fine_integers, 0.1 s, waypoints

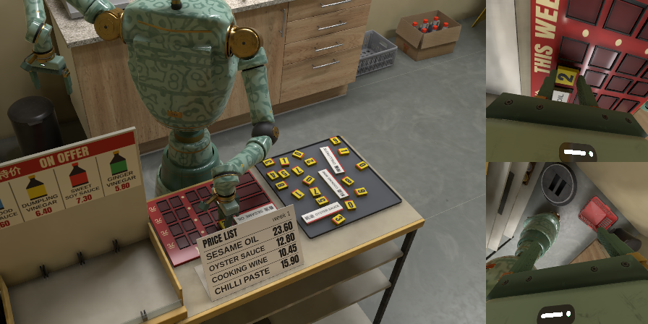R 273 -388 1100, 0 0 -100, 0 -100 0, 110. L 496 280 839, 0 0 -100, -77 -64 0, 39. Base. Camera 1574 554 2140, -72 -15 -68, -22 97 3
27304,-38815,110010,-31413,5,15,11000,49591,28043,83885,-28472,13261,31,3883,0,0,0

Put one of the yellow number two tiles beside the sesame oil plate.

27279,-38847,109976,-31413,8,16,11000,49620,28036,83343,-28466,13262,15,4883,-17,1,-3
